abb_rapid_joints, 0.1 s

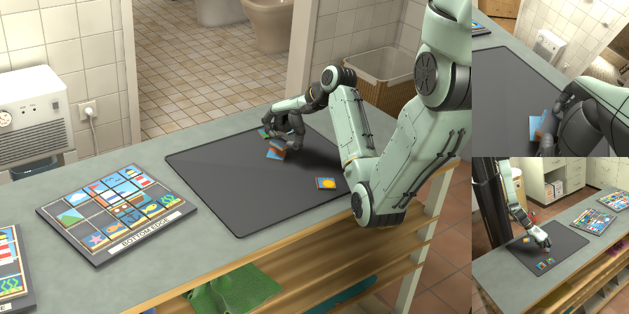R joints 48 16 104 24 -90 -25, 521 -328 48, 3 12 -99, 97 -25 0, 25, tips 22 26 129, 22 87 130, 8 53 80, -14 49 71. Torso joints 625. Base. Camera -22 860 891, 41 -71 -57, -85 -52 4
MoveAbsJ [47.9,15.7,103.9,24.3,-90.1,-24.8], vmax, fine, tool0;
g_MoveTo 24.7;
Set_thumb [22.1,25.7,129.3];
Set_index [22.2,86.5,130.4];
Set_middle [8.3,52.6,79.5];
Set_ring [-13.8,49.1,71.5];
Set_torso [625.4];
Set_base [0.0,0.0,0.0];

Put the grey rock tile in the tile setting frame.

MoveAbsJ [44.7,16.5,102.9,27.4,-92.4,-29.6], vmax, fine, tool0;
g_MoveTo 9.9;
Set_thumb [22.6,34.1,126.9];
Set_index [23.2,77.7,127.5];
Set_middle [8.3,52.6,77.8];
Set_ring [-13.8,50.0,68.9];
